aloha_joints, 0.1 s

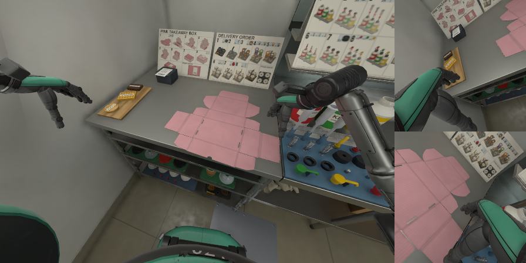R joints 37 39 -18 116 38 -98 29, 504 -226 142, -10 0 -100, 99 3 -10, 96, tips 15 -12 123, 21 106 124, 4 106 125, -13 107 122, -28 104 102. L joints -4 59 41 123 68 -92 10, 401 440 223, 0 0 -100, -100 0 0, 96, tips 15 12 123, 21 -106 124, 4 -106 125, -13 -107 122, -28 -104 102. Torso joints 254. Base. Head 7 42. Camera 127 17 486, 66 8 -75, 12 -99 -1
[-0.072, 1.037, 0.720, 2.142, 1.178, -1.614, 0.181, 1.00, 0.015, 0.012, 0.123, 0.021, -0.106, 0.124, 0.004, -0.106, 0.125, -0.013, -0.107, 0.122, -0.028, -0.104, 0.102, 0.649, 0.674, -0.312, 2.017, 0.661, -1.718, 0.499, 1.00, 0.015, -0.012, 0.123, 0.021, 0.106, 0.124, 0.004, 0.106, 0.125, -0.013, 0.107, 0.122, -0.028, 0.104, 0.102, 0.254, 0.000, 0.000, 0.000, 0.120, 0.733]

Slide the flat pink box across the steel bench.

[0.004, 1.149, 0.489, 2.128, 1.173, -1.488, 0.282, 1.00, 0.015, 0.012, 0.123, 0.021, -0.106, 0.124, 0.004, -0.106, 0.125, -0.013, -0.107, 0.122, -0.028, -0.104, 0.102, 0.637, 0.676, -0.316, 1.985, 0.652, -1.679, 0.480, 1.00, 0.015, -0.012, 0.123, 0.021, 0.106, 0.124, 0.004, 0.106, 0.125, -0.013, 0.107, 0.122, -0.028, 0.104, 0.102, 0.254, 0.000, 0.000, 0.000, 0.120, 0.733]
